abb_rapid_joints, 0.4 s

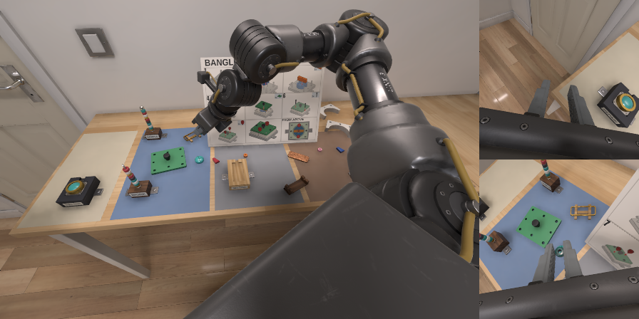R joints 106 46 -90 131 -71 -19 -28, 535 -200 140, 58 27 -77, 40 -92 -3, 14. L joints 118 47 -123 128 -65 -39 -6, 578 340 108, 73 11 -67, 16 -99 0, 29. Torso joints 656. Base. Head -35 48. Camera 114 -45 490, 54 -39 -75, -58 -82 0
T_ROB_R: MoveAbsJ [105.6,46.0,-90.2,131.2,-71.2,-19.0,-28.4], vmax, fine, tool0;
T_ROB_R: g_MoveTo 14.4;
T_ROB_L: MoveAbsJ [118.4,47.5,-122.5,127.7,-65.4,-39.4,-6.1], vmax, fine, tool0;
T_ROB_L: g_MoveTo 29.4;
Set_torso [656.3];
Set_base [0.0,0.0,0.0];
Set_head [-35.4,48.3];

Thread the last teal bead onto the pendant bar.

T_ROB_R: MoveAbsJ [109.7,26.7,-93.9,127.7,-70.2,-25.5,-16.7], vmax, fine, tool0;
T_ROB_R: g_MoveTo 0.1;
T_ROB_L: MoveAbsJ [118.3,47.5,-122.5,127.7,-65.3,-39.4,-6.2], vmax, fine, tool0;
